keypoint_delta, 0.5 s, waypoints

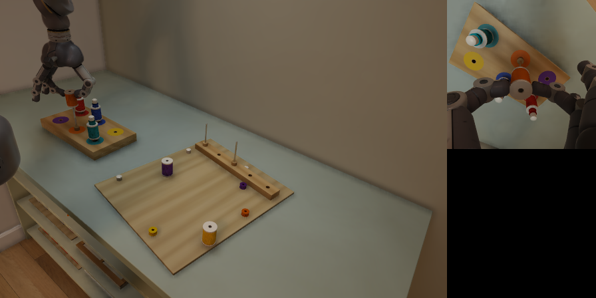R -456 445 956, -1 100 0, -100 -1 5, 28, tips 0 -28 157, 30 94 176, 0 23 160, -30 95 176. Base. Camera 606, 5 53 84, 100 -8 0

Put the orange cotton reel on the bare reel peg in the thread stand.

R503546500482499501511499499t500506498i500500500m500491496r500501500 B500500500
